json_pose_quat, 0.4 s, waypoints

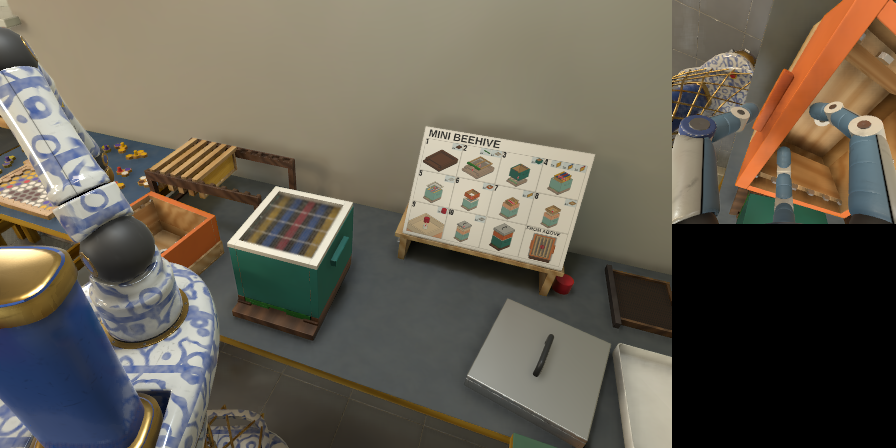R 375 186 142, 0 0 -100, 87 -50 0, 64, tips 0 -40 147, 35 20 147, -35 20 147. Base. Camera -487 -352 884, 78 -2 -62, -2 -100 0
{"arm": {"position": [0.375, 0.186, 0.142], "rotation": [0.001, 0.865, 0.502, 0.001], "gripper": 0.064, "thumb": [0.000, -0.040, 0.147], "index": [0.035, 0.020, 0.147], "middle": [-0.035, 0.020, 0.147]}, "base": [0.000, 0.000, 0.000]}

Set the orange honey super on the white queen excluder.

{"arm": {"position": [0.375, 0.187, 0.091], "rotation": [0.000, 0.865, 0.501, 0.002], "gripper": 0.058, "thumb": [0.000, -0.035, 0.147], "index": [0.030, 0.017, 0.147], "middle": [-0.030, 0.017, 0.147]}}
